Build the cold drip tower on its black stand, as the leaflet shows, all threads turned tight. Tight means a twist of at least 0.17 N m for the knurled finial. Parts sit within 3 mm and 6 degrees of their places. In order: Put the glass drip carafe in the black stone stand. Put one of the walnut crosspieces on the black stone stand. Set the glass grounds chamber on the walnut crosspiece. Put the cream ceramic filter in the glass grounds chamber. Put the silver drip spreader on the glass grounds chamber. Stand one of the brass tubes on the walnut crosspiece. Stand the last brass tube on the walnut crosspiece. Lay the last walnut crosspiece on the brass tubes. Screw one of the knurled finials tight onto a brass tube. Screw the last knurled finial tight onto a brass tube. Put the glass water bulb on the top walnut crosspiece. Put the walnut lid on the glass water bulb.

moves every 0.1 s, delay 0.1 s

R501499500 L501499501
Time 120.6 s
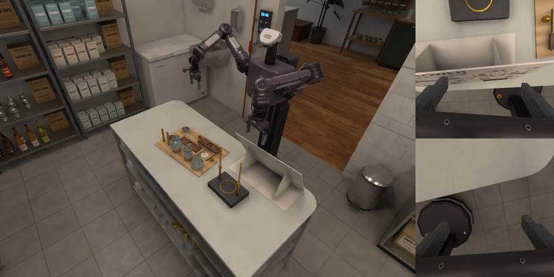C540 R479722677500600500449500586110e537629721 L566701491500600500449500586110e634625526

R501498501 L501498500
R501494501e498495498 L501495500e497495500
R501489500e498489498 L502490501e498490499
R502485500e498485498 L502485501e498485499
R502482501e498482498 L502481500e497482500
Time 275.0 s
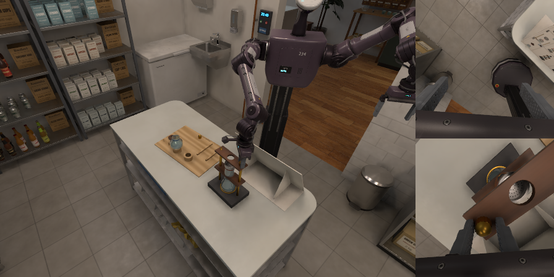C540 R543704446500600500493500600033e545609520 L695642454500600500403500524110e718566527

hold
hold
hold
hold
hold
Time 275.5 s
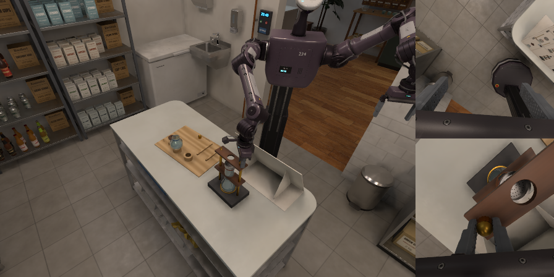C540 R543704446500600500493500600023e545609520 L695643454500600500403500524110e719566527

hold
hold
R498499504500523500500
R498499504500545500500
R497499504499552500500
R497499504499552500500
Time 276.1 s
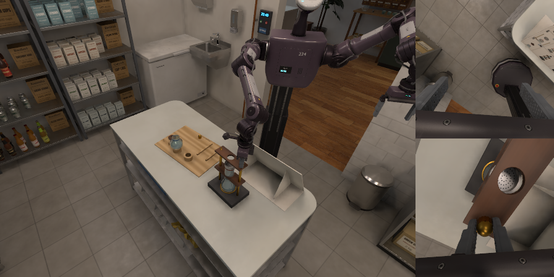C540 R543705446500600500536500593023e545612520 L696642454500600500403500524110e719566527

R497499504500552500500
R497499504500552500500
R497499504499552500500
R497499504499553500500e505508498
R497499504500553501500e508504497
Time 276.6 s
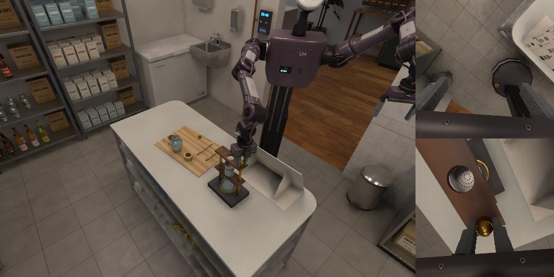C540 R543705446500600500598500520023e546618519 L696642454500600500403500524110e719566527

R497499505500552501500e507502498 Le495501496
R497499505500552501500e508503498
R497499505500553501500e508502498
R497499505500552501500e508503498
R498499504500552501500e508503498
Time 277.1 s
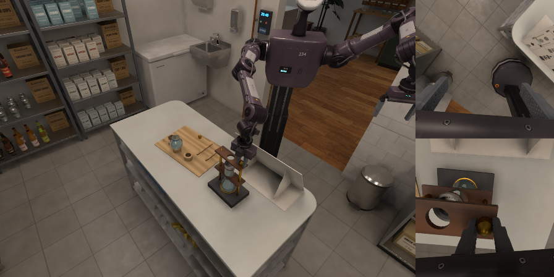C540 R543705446500600500569500428023e546618519 L696643454500600500403500524110e718566527

R498499504500552501500e508504498 Le497500495
R498499504500552501500e509503497
R498499504500552501500e509503498
R498499504500552501500e509504498
R498499504500552501500e509504498
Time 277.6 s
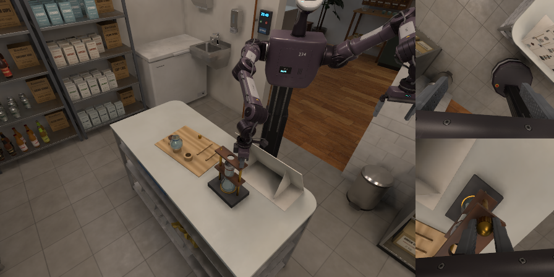C540 R543705446500600500477500403023e546618519 L696642454500600500403500524110e718567527

R498499504500552501500e508504498
R498499504500552501500e508503498
R498499504500552501500e508503498
R498499504500553501500e507503498
R497499504499553501500e504505498
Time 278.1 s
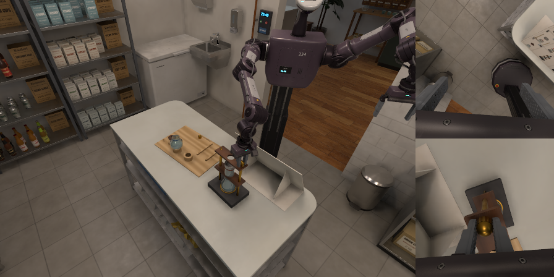C540 R543705446500600501406500467023e547618519 L695642454500600500403500524110e718567527

R497499504499552501500e505505498
R497499504499548500500e505503498
R497499504500530500500e507502497
hold
hold
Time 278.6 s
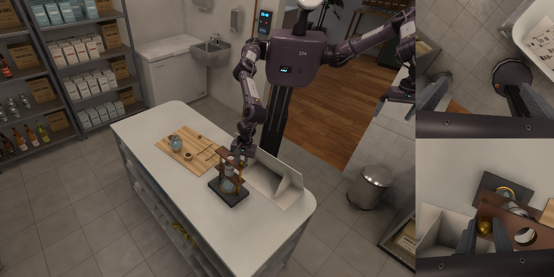C540 R543705446501600501409500542023e547618519 L696643454500600500403500524110e719566527

R497499504499500501500
hold
hold
R498499504500512500500
R498499504500523500500e509505497
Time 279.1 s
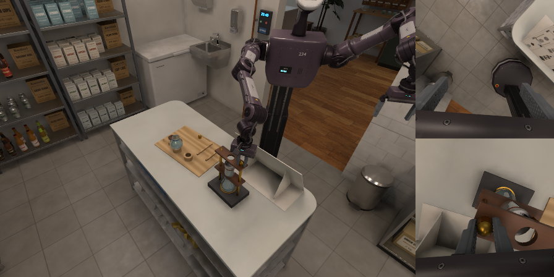C540 R543705446500600501411500545023e546618519 L695642454500600500403500524110e718566527

R498499504500517501500e508501498
hold
hold
hold
R497499503500512501500
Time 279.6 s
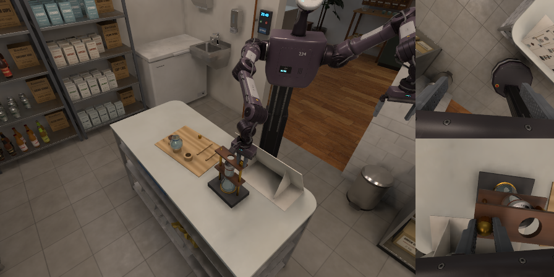C540 R543705446501600501421500562023e546618519 L695642454500600500403500524110e718566527

R497499503500523501500
R497499503500516501500
hold
R497499503499501501500
hold
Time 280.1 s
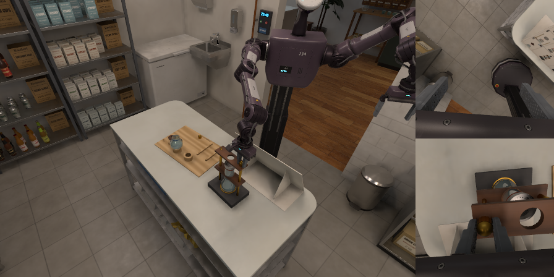C540 R543705446501600501437500578023e549620519 L696642454500600500403500524110e718566527

hold
R497499503500512501500
R497499503500523501500
R497499503499516501500
R497499504499505501500
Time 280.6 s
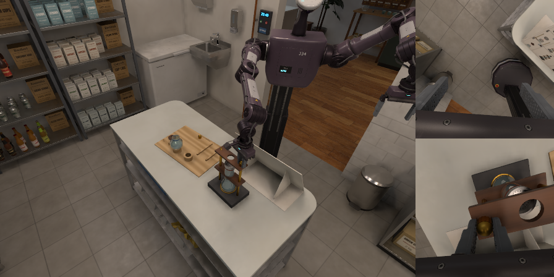C540 R543705446500600501454499589023e550621518 L696642454500600500403500524110e718566527

hold
R497499503500500500500
hold
hold
hold
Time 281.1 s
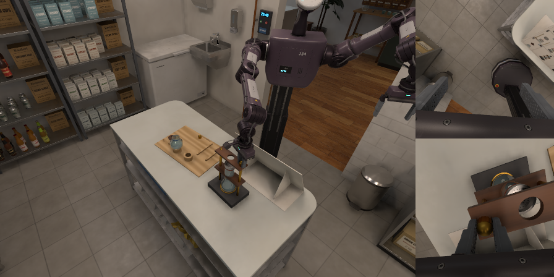C540 R543705446501600501456499590023e550621518 L696642454500600500403500524110e718566527

R499500504500500500500
hold
hold
hold
R499500504500499500510
hold
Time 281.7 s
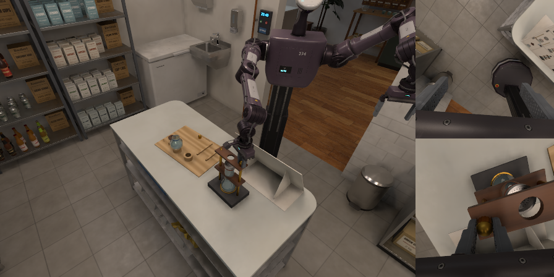C540 R543705446501600501457499590023e550621518 L695642454500600500403500524110e718566527

hold
hold
hold
hold
R501498505499498500500
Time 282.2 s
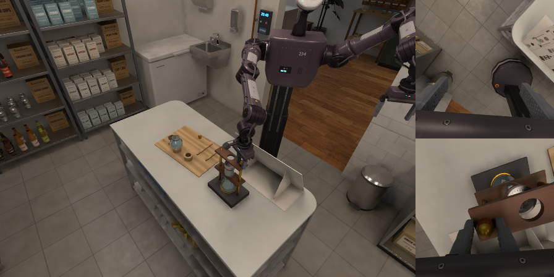C540 R543705446501600501456499590033e551622518 L695642454500600500403500524110e718566527

R500498506499482501500
R498499506499462501500
R499499505500452500500
R499499504500450499500
R501499503500449499500
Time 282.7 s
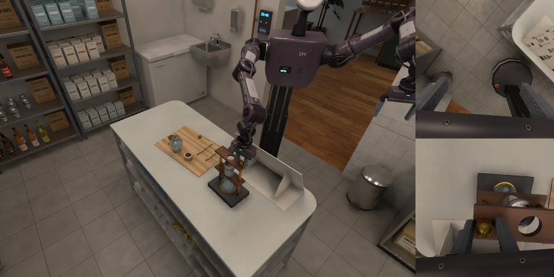C540 R543705446500600500425500566033e547619519 L695642454500600500403500524110e718566527

R500499504500449500500e502491499
R500499505500449500500
R499499505500451500500
R499500504499467500500
R499500503
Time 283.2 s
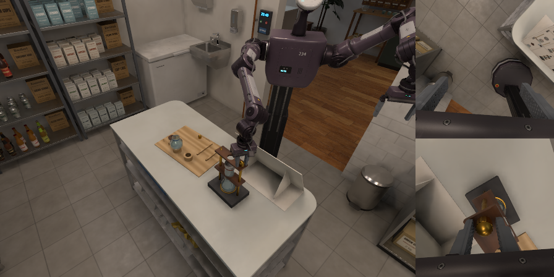C540 R543705446500600501406500466033e545613520 L696642454500600500403500524110e719566527

R499499502500498500500
R500499503500500500479
hold
R499499503
hold
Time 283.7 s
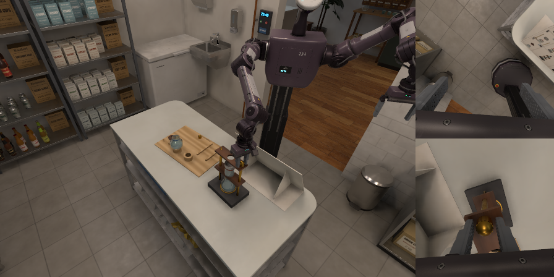C540 R543705446500600500410500456033e545612520 L695642454500600500403500524110e718566527

hold
hold
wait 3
R499500503
R498501502
R498501501
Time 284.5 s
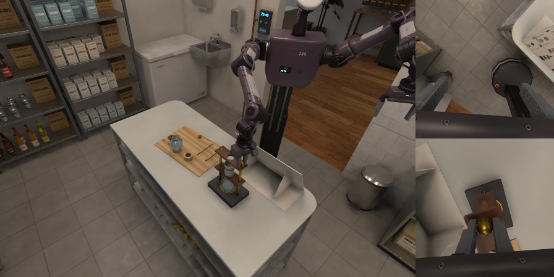C540 R543705446500600500410500456023e545612520 L695642454500600500403500524110e718566527

hold
hold
R498501501500502500500
R498501501500513500500
R498501501500522500500
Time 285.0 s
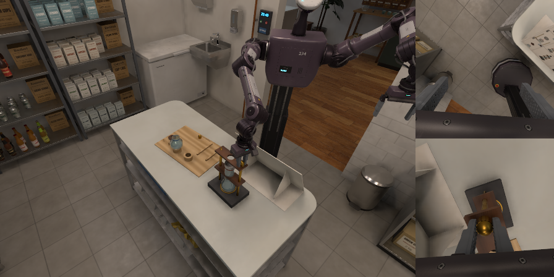C540 R543705446500600500410500457023e546613520 L696642454500600500403500524110e718566527

R498501501500516500500
R498501501500506500500
hold
hold
R498501501499513500500
